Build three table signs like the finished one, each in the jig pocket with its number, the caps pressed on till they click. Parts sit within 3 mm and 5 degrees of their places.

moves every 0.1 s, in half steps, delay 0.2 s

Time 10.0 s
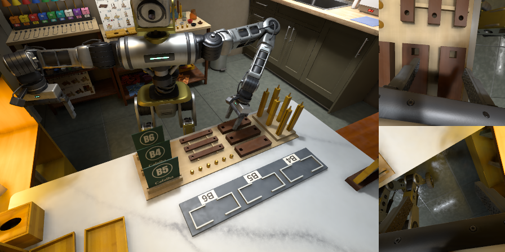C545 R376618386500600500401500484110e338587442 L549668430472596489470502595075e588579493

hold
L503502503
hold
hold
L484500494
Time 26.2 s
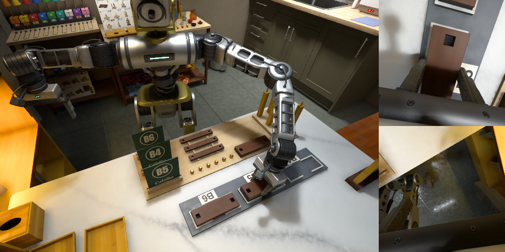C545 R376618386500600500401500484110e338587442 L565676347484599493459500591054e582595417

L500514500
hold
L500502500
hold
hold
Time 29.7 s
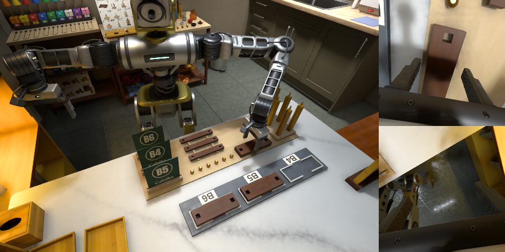C545 R376618386500600500401500484110e338587442 L569674400500600500460500592072e596587459

L500528500
L502518501498498499500
L500508500
hold
hold
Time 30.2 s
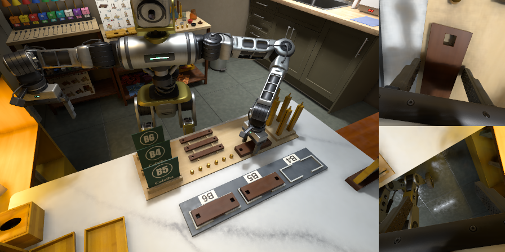C545 R376618386500600500401500484110e338587442 L569681400500600500459500591072e596589456

L500500500500500500460
L500500500500500500460
L500500500500500500460
L500500500500500500490
L500500500500500500490
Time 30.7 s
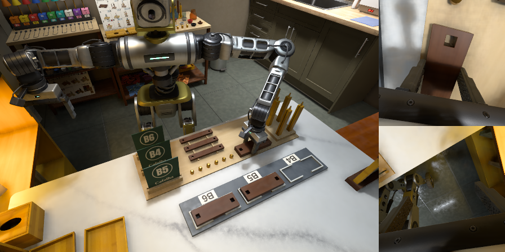C545 R376618386500600500401500484110e338587442 L569681400500600500459501591054e596589456

L500500500500500500490
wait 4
L500488500
L504476498
L519470487
L538474477
L562482460
L581490450e501494474
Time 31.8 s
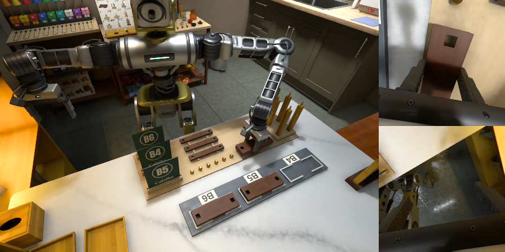C545 R376618386500600500401500484110e338587442 L571676399500600499459501591054e596588458

L587496445e498492465
L589498444
L587500445
L586500447
L578500453
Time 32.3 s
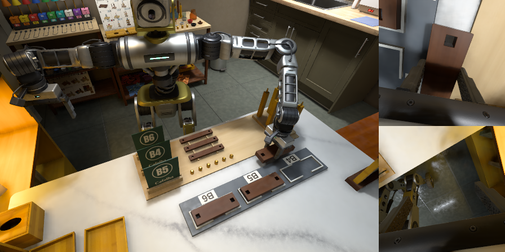C545 R376618386500600500401500484110e338587442 L592674386499600500459500591054e596587451

L565498460
L544500472
L527500483
L512500495
hold
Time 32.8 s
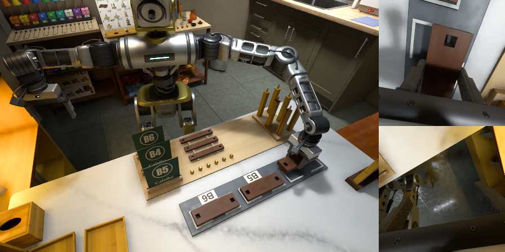C545 R376618386500600500401500484110e338587442 L610674374499600500459500591054e593589438

L500498500
hold
L501498498
L505500491501500498500
L507502485
L508504481
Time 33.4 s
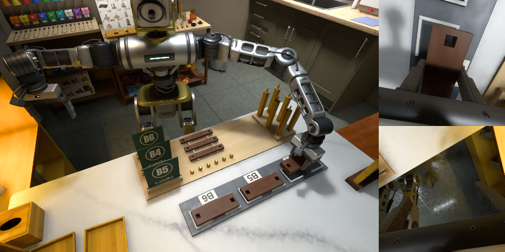C545 R376618386500600500401500484110e338587442 L612674373500600500459500591054e593590437

L507506482
L505508488
L504510495
L503510497
L501512498
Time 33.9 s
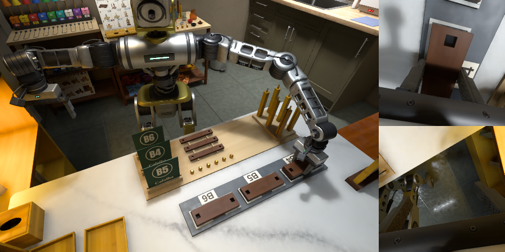C545 R376618386500600500401500484110e338587442 L614676369500600500459500591054e590592431

L500514500
L499514502
L500508500
hold
L500502500
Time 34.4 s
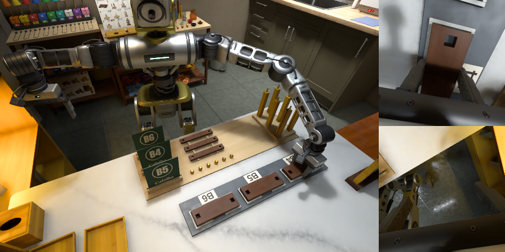C545 R376618386500600500401500484110e338587442 L614679369500600500459500591054e589594429

hold
L500502500501500498518
hold
hold
L500500500500500500500
L500498500
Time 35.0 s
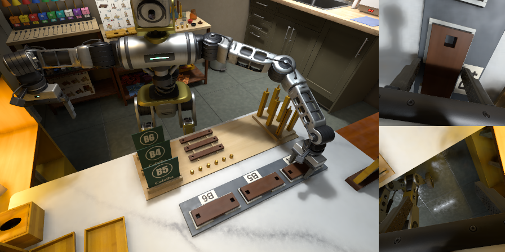C545 R376618386500600500401500484110e338587442 L614680369501600500459500591072e589594429

L500486500
L501472498
L506460487
L512454473500500500497
L515462466
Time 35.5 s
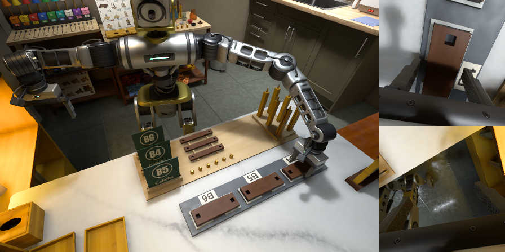C545 R376618386500600500401500484110e338587442 L614676368501600500459500591072e590593430

L517474470500500500497
L509462495
L499442526500500500497
L493430552
L489426564500500500496
